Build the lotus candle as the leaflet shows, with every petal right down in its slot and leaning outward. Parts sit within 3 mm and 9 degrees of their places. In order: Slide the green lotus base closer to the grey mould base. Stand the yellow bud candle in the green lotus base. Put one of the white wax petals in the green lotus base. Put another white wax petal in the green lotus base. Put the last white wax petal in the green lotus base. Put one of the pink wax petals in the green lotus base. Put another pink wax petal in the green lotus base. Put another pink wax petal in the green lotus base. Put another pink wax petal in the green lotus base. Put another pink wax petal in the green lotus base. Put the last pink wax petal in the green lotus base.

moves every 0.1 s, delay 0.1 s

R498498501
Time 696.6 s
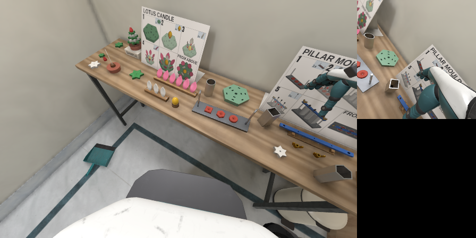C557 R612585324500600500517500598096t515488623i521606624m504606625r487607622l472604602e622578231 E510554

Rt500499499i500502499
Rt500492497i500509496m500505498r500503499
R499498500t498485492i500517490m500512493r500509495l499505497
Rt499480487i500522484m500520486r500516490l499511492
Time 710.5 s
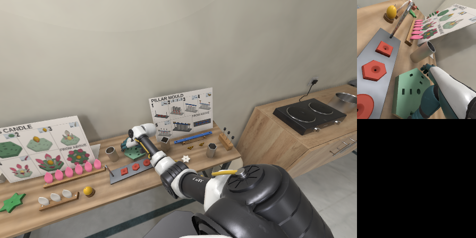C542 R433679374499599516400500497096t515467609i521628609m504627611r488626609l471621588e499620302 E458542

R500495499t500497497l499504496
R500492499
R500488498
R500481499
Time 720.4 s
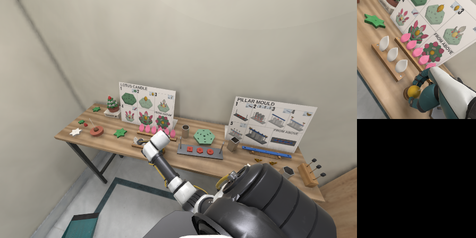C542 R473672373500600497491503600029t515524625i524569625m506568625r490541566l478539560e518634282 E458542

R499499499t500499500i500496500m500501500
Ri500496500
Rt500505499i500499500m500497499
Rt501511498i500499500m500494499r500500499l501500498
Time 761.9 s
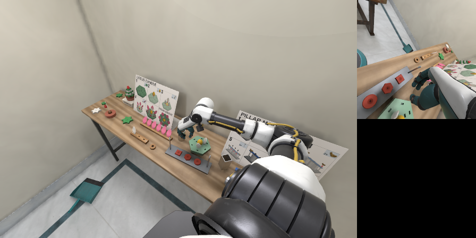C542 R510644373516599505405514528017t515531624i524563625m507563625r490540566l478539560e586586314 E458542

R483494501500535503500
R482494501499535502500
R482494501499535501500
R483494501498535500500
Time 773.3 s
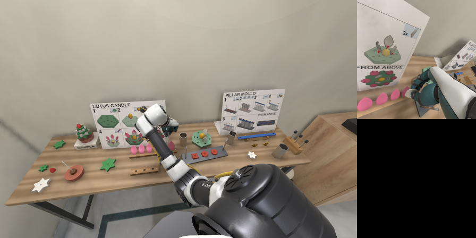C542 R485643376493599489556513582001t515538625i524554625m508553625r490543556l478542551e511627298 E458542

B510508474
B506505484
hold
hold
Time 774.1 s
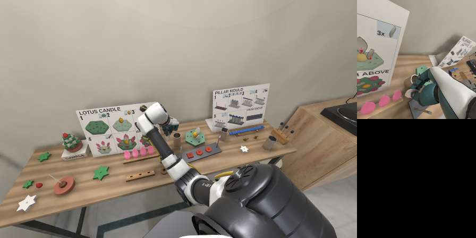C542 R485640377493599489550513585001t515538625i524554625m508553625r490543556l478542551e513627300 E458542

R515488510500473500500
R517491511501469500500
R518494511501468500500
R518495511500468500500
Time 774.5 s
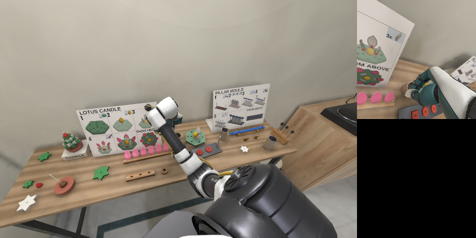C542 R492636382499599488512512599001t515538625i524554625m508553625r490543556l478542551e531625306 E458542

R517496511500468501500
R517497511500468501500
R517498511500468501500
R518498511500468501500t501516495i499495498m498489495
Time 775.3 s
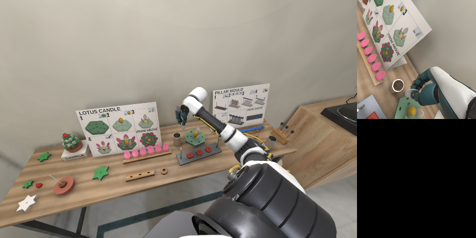C542 R507636392510599491426513566001t516538625i524554625m508553625r490543556l478542551e568601319 E458542

R518503513501468501500
R518507512501468500500
R516512510500471500500
R512516508500476500500
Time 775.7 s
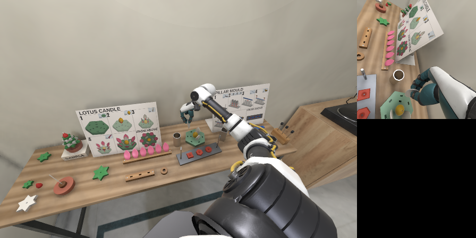C542 R515638398512599497404512526001t516538625i524554625m508553625r490543556l478542551e565598324 E458542

R507516504500484500500
R503513500500492500500
R501507499
hold
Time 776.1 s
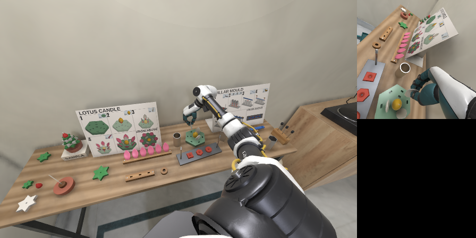C543 R518645399512599499401512506001t516538625i524554625m508553625r490543556l478542551e559600325 E458542

hold
R500498498
R500499498t500516494m498489493
R500505499500497499500
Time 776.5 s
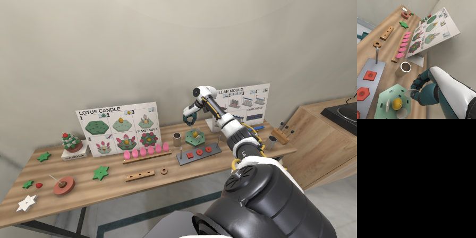C542 R518646400512599499401512507001t516538625i524554625m508553625r490543556l478542551e559600325 E458542

R500514499500494499500
R499524499
R500528499500498500500
R500525499
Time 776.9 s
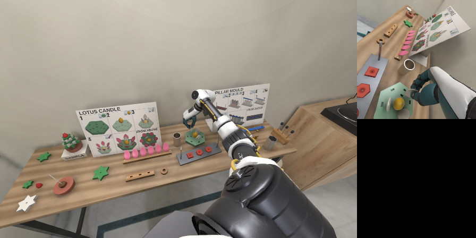C542 R519655400513599499401513501001t516538625i524554625m508553625r490543556l478542551e554603325 E458542

R500519498
R500511498
R500505498
hold
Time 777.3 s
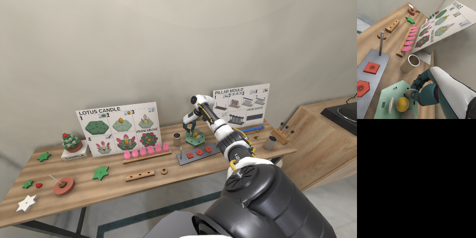C542 R519661400513599499401513500001t516538625i524554625m508553625r490543556l478542551e551605325 E458542

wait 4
R499499498500499499500
R499499497500497498500
R499500497500497498500
R499501498500498499500
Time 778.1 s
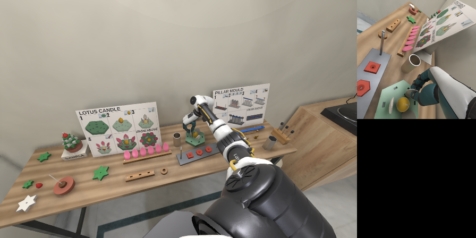C542 R519662399515599500401514498001t516538625i524554625m508553625r490543556l478542551e550605325 E458542

R499503498
R500504498
R500504498
R500504499
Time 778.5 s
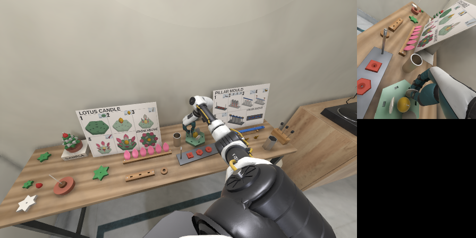C542 R519664399515599500401515497001t516538625i524554625m508553625r490543556l478542551e548605325 E458542

R500502499i499496498
R500500498
R500499498
hold
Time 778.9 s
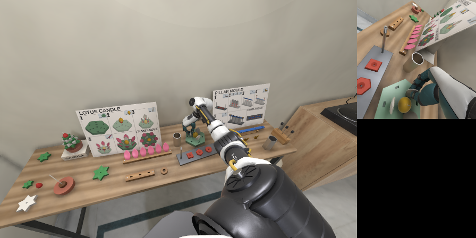C542 R519665399515599500401515497001t516538625i524555625m508553625r490543556l478542551e548605326 E458542

hold
Rt500508497i499498499m498494497
R500498498t500499500i500499500m500499500
Rt500498500i500502500m500502500
R500498499t500496500i500504500m501504500
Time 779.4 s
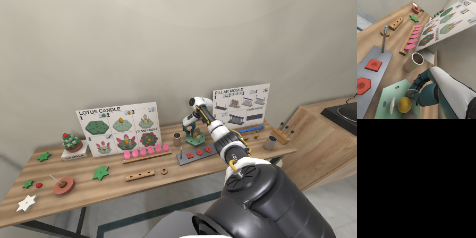C542 R519665399515599500401515497004t516536625i524555625m508553625r490543556l478542551e548605325 E458542

Rt500493500i501509500m500510500r500499502l500499501
Rt499494499i500506500m500510500r500497503l501497503
Rt499497499m499506500r500498506l500499504
Ri499501500r500499504l501499503
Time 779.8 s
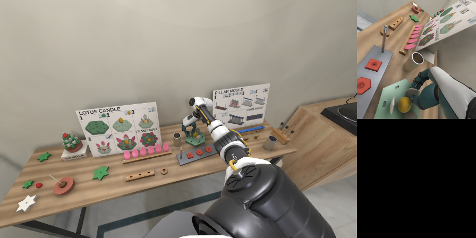C542 R519665399515599500401515497018t515530624i524562625m508564625r490540559l478540553e548605325 E458542

R499496498l501499506
R499495498r500500502
R499491498
R499486498r500500502
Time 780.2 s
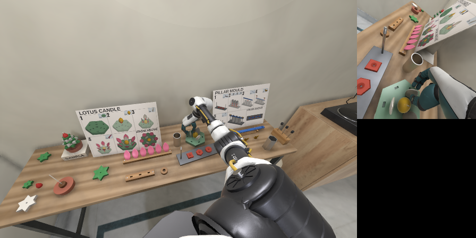C542 R518664399515599500401515497018t515530624i524563625m507564625r490540563l479539559e548605325 E458542

R496476498500501500500r500500502
R493468497500502500500r500500502
R485462493501510499500r500500502
R475462487501520497500
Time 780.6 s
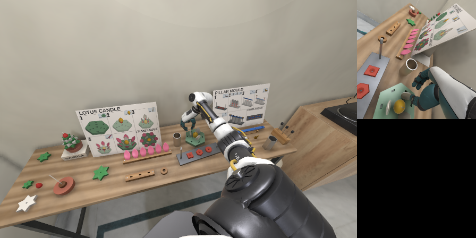C543 R515652398516599499401516503018t515530624i524563625m507564625r490540565l479539559e553604325 E458542

R467470483501528496500
R465480482500532496500
R465489482500533496500
R467495483499533496500
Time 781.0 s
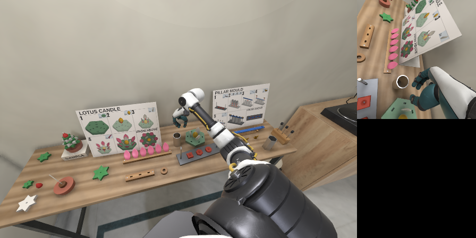C542 R501643392520598492413521545018t515530624i524563625m507564625r490540566l479539559e551611319 E458542

R468500483498533496500
R468502482498533495500
R468507482498533495500
R468514482498533496500
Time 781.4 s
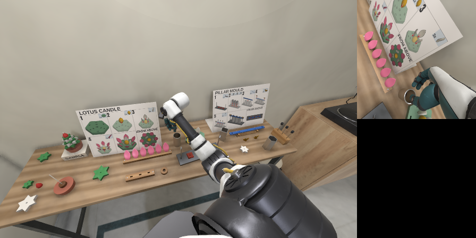C542 R488644384518596480446527580018t515530624i524563625m507564625r490540566l479539559e530621312 E458542

R473527485498528496500
R480539488498521497500
R490541490498512498500
R499534490
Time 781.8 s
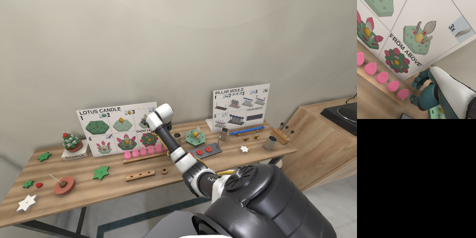C542 R479659379514595472475531592018t515530624i524563625m507564625r490540566l479539559e517626303 E458542

R502524491
R502515492
R500508494
R499504497
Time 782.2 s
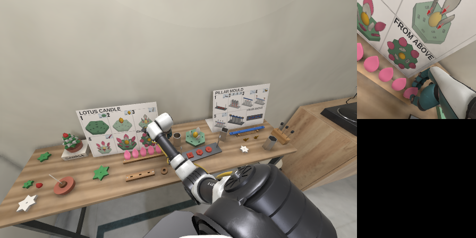C542 R480667376514595471475532592018t515530624i524563625m507564625r490540566l479539559e518628299 E458542

R500501498
hold
hold
hold
R499498500t500504500i500496500m499496500
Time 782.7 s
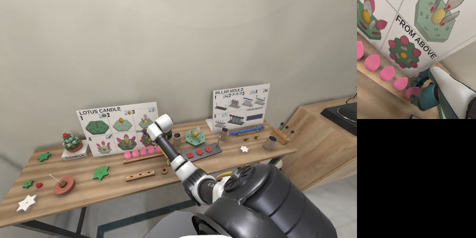C542 R480668376514595471475531592018t515530624i524563625m507564625r490540566l479539559e518628299 E458542

R499498501
R499499501i500496500m500496500
R500499500t500503500i500496500m500496500
Rt500503500i500496500m500496500
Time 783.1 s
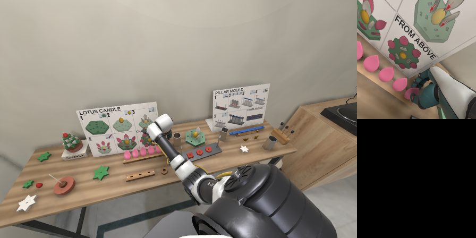C542 R480668377515595471475532592009t515534624i524558625m506559625r490540566l479539559e518628300 E458542

Rt500503500i500496500m500496500
Rt500503500i500495500m500496500
Rt500503500i500495500m500496500
Rt500499500i500499500m500501500
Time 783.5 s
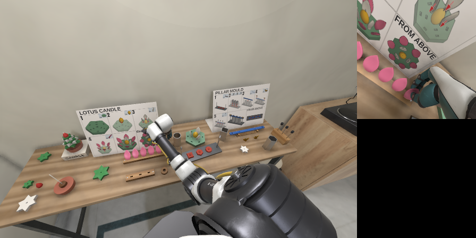C542 R480668377514595471475531592003t515536624i524554626m506555625r490540566l479539559e518628300 E458542

Rt501506498i499498499m500499499
Rt501512496i498496498m500496498r500500497l500500498
Rt502516495i498493497m499493497l501500497
Rr500500497
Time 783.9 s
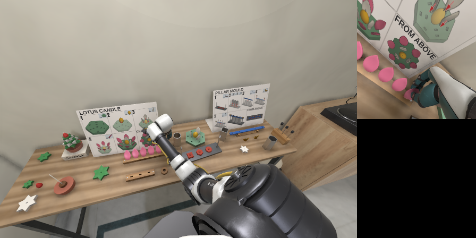C542 R480668377515595471475531592001t515538624i523554626m506554625r490540563l479539558e518628300 E458542

Ri498492497m499493497r500500497l501501497
Rt501514495
R499496500r500500497l500500498
R499494501r500500497l500500498
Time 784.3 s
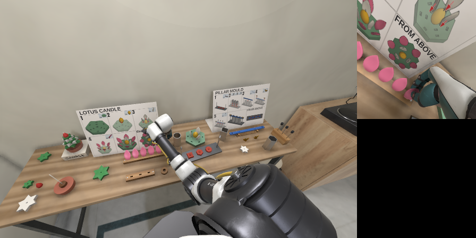C542 R480668377515595471475532592001t515538624i523554626m506554625r491540560l479540555e518628300 E458542

R499489502
R499483502
R499473503r499501498l500501498
R501464504500502500500
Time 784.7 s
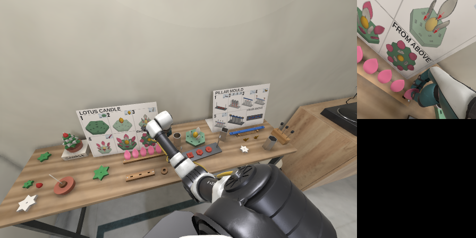C542 R479661378514595471475531592001t515538624i523554626m506554625r490540558l479540553e517627302 E458542

R511455506500509500500
R523454505499517500500
R535465501498526500500r500502499l500501499
R543481497497531500500
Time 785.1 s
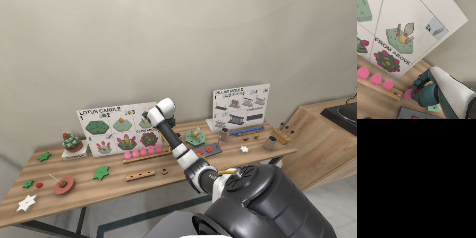C542 R488644380507595468497532595001t515538624i523554626m506554625r490541556l479541551e523623309 E458542

R548492496497534500500
R548496497498534500500
R547498499498534501500
R545498502498533502500
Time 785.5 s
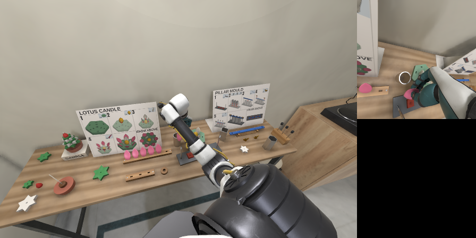C542 R507643379489593466542536584001t515538624i523554626m506554625r490543556l478541551e542620312 E458542

R544498507498534502500
R543498511498534501500
R542498514498534501500
R541498517498534501500
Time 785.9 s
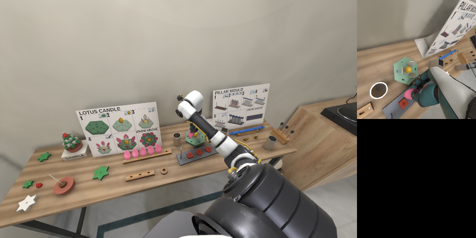C542 R525643384471592473575539553001t515538624i523554626m506554625r490543556l478541551e561610316 E458542

R540499521498534502500
R538500522499533502500
R534502520500531501500
R529505517500526501500
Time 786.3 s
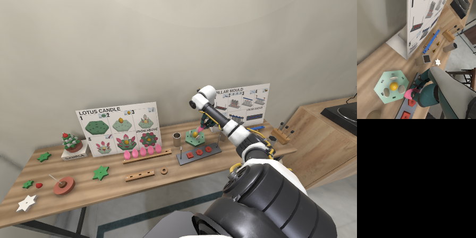C542 R541644394459590489590542511001t515538624i523554626m506554625r490543556l478541551e567600320 E458542

R519508511500517501500
R510509505500509500500
R503506500501504500500
hold
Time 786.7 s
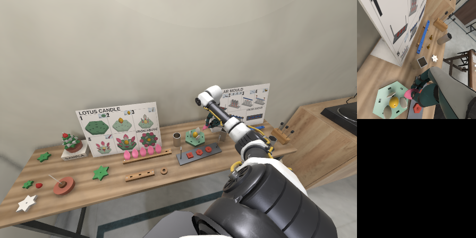C542 R546648397456590496590544495001t515538624i523554626m506554625r490543556l478541551e566600321 E458542

hold
hold
R500506501500499496500
R501515502499499493500
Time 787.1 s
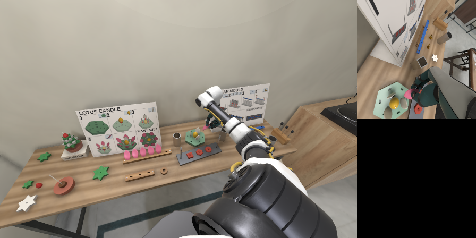C542 R547649398458591496591542495001t515538624i523554626m506554625r490543556l478541551e565601322 E458542

R499524501499500495500t500513495i499492497m500493496
R499530500
R500528498500500499500
R500520498
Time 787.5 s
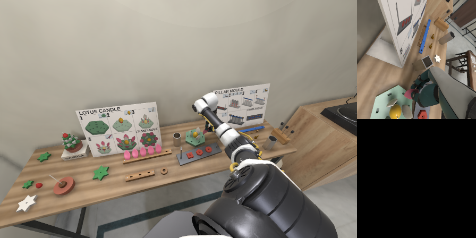C542 R547661398462592495593537495001t515538624i524553625m506554625r490543556l478541551e557607321 E458542

R500510499
R499505499
hold
hold
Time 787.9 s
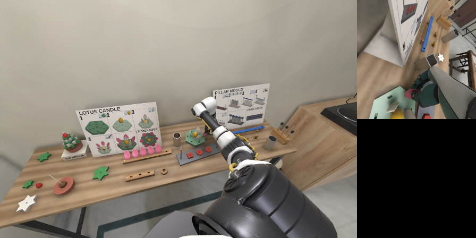C542 R547664399463593495593537495001t515538624i524553625m506554625r490543556l478541551e554608321 E458542

R500498498
hold
hold
hold
R500498498501501501500
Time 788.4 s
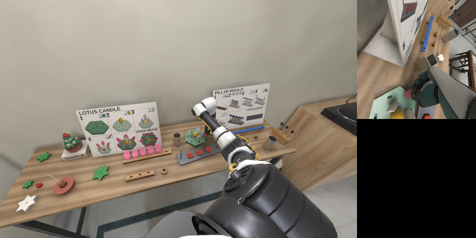C542 R547664398463593495593537495001t515538624i524553625m506554625r490543556l478541551e555608320 E458542

R500497497501501502500
R500498496501501502500
R500501497
R499504498
